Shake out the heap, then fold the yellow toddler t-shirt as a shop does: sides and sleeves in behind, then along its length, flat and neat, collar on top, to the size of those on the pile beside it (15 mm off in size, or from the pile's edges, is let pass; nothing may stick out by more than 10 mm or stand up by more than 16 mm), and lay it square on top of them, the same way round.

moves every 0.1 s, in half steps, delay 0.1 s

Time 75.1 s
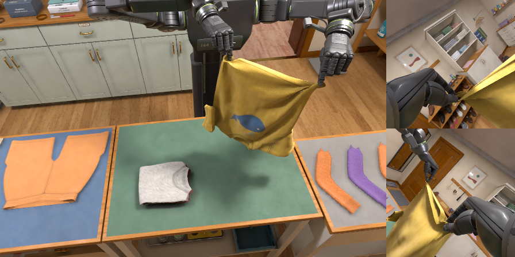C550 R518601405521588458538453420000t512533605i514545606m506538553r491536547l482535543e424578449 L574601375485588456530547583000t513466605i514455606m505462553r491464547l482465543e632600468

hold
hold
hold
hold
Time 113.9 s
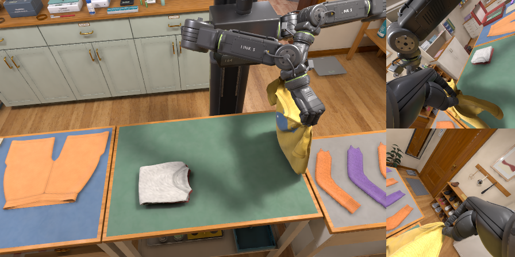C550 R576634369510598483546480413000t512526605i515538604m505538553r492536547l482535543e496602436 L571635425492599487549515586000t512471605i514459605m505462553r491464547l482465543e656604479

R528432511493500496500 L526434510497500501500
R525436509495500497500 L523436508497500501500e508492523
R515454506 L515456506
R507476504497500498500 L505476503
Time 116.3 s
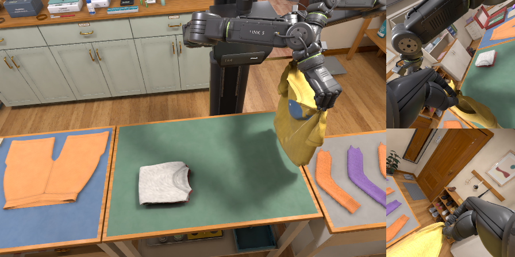C550 R582621371512597479545476414000t512526605i515538604m505538553r492536547l482535543e502598439 L576623426491598485549517586000t512471605i514459605m505462553r491464547l482465543e658602484

hold
hold
R483470502 L483470502
R466436499 L463436500
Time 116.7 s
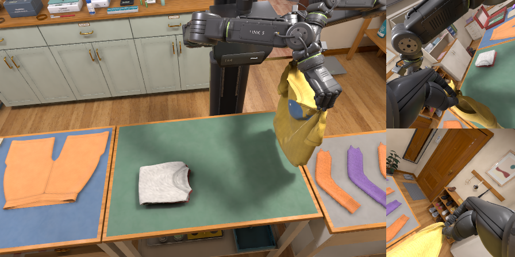C550 R581621371512597479545476414000t512526605i515538604m505538553r492536547l482535543e502598439 L576622426491598485549517586000t512471605i514459605m505462553r491464547l482465543e658602484

R437394497 L437394497e436434476
R429388497 L428388499
R483478502e502494505 L483480502
R544574508e519516490 L542574507
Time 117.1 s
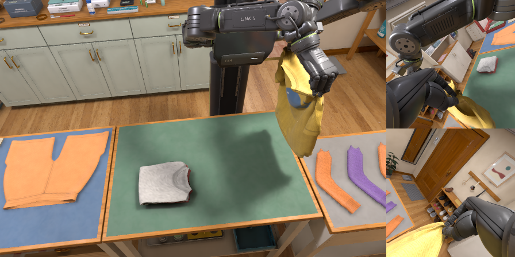C550 R572605370512597479545475414000t512526605i515538604m505538553r492536547l482535543e500594441 L567606425492599485549517586000t512471605i514459605m505462553r491464547l482465543e649593481

R528538504e509508496 L529538502
R476446498e495488509 L476444498
R478466502e494494503 L480468503
R517554511e513516489 L517554511
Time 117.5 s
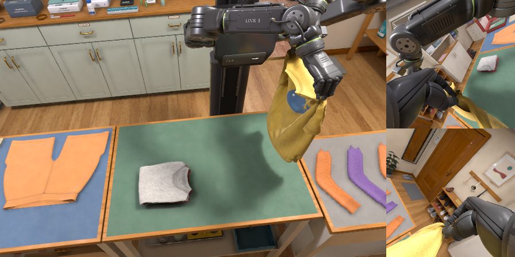C550 R575606369511597479545476414000t512526605i515538604m505538553r492536547l482535543e500594442 L570608424491598485549518586000t512471605i514459605m505462553r491464547l482465543e650595481

R510530508e508510493 L510530506
R476446498e501488507 L476444498
R488468500e496494503 L488468500
R532568509e517520486 L531568510
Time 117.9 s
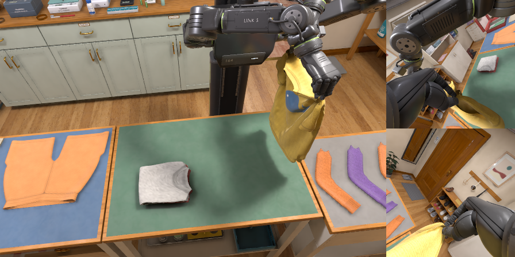C550 R575606369511597479545476414000t512526605i515538604m505538553r492536547l482535543e500594442 L570608425491598485549518586000t512471605i514459605m505462553r491464547l482465543e650595481

R558610512 L556612511
R550580505 L549578507
L519530504
R497506505
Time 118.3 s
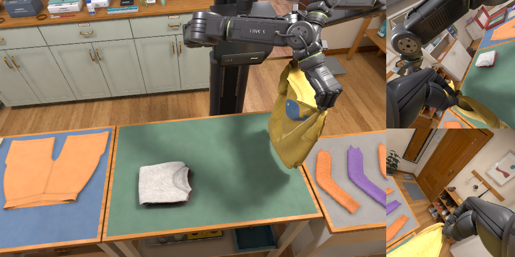C550 R582621370511597479545476414000t512526605i515538604m505538553r492536547l482535543e502597440 L577622426491598485549518586000t512471605i514459605m505462553r491464547l482465543e657602484

L488498505
hold
hold
hold
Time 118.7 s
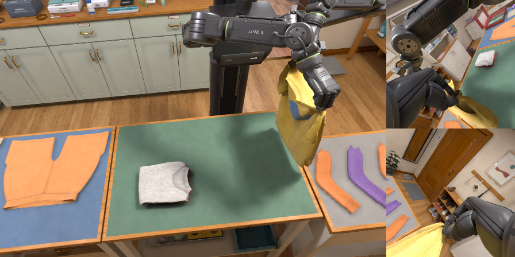C550 R581621371512597479545475414000t512526605i515538604m505538553r492536547l482535543e502597440 L576623426491598485549517586000t512471605i514459605m505462553r491464547l482465543e658602484

hold
hold
hold
hold
